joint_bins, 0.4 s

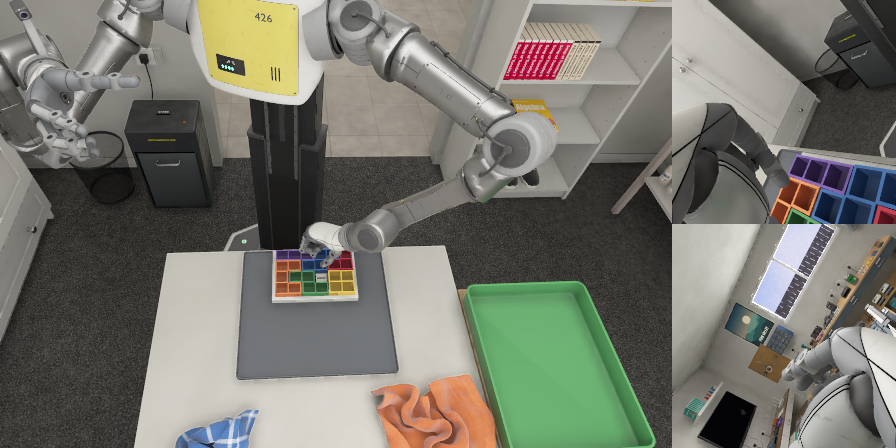R joints 43 28 -1 119 -114 55 -86, 557 -23 674, -2 99 14, 100 2 -4, 104, tips 9 -10 133, 25 112 135, 7 113 135, -11 113 131. L joints 61 73 -127 123 8 8 4, 334 218 100, 14 -20 -97, 34 93 -14, 24, tips 14 -22 134, 16 -79 135, 7 -46 78, -11 -44 71. Torso joints 900. Base. Camera 976 371 1087, -61 -10 -79, -25 97 6

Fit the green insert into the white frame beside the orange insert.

128 128 128 127 128 128 127 255 128 128 128 128 128 128 128 128 128 128 128 128 86 177 138 149 125 156 108 124 126 140 128 128 116 128 128 127 129 128 128 128 128 128 128 128
